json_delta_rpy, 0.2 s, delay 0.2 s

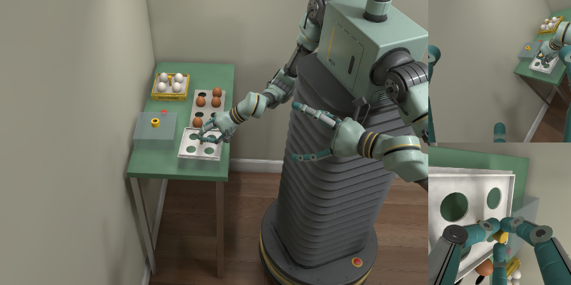R 508 -165 112, 72 -27 -64, 35 -66 66, 18, tips 0 -8 147, 8 5 147, -29 17 147. L 366 249 483, 51 -83 -21, -86 -48 -17, 142, tips 0 82 147, 71 -41 147, -71 -41 147. Base. Camera 836 913 1217, -23 -67 -71, -94 34 -1

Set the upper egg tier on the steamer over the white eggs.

{"right": {"grip": 0.08, "thumb": {"thumb_x": 0.0, "thumb_y": 3.8, "thumb_z": 0.1}, "index": {"index_x": -3.0, "index_y": -2.5, "index_z": -0.6}, "middle": {"middle_x": 4.5, "middle_y": -2.8, "middle_z": 0.1}}}
